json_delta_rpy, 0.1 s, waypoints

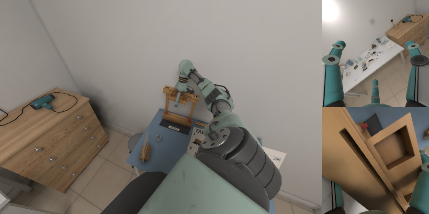R 422 -645 249, 3 4 -100, 67 74 5, 110, tips 0 -57 147, 69 38 140, -48 21 148. L 215 593 665, 95 9 -30, 8 -100 -4, 142, tips 0 82 147, 71 -41 147, -71 -41 147. Base. Head -48 43. Camera 79 -62 788, 49 -55 -68, -74 -67 0

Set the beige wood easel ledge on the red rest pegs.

{"right": {"position": {"x": -1.0, "y": -1.1, "z": 3.8}, "rotation": {"roll": 0.0, "pitch": 1.4, "yaw": 1.0}, "grip": 0.67, "thumb": {"thumb_x": 0.0, "thumb_y": 2.5, "thumb_z": 0.6}, "index": {"index_x": -28.2, "index_y": -14.4, "index_z": 7.7}, "middle": {"middle_x": 8.0, "middle_y": 2.1, "middle_z": 0.9}}, "left": {"position": {"x": 0.0, "y": 0.6, "z": -0.4}, "rotation": {"roll": 0.0, "pitch": -0.1, "yaw": 0.0}}, "base": {"forward": -0.4, "left": -0.2, "turn_left": 0.0}, "head": {"pan": 1.0, "tilt": -0.5}}
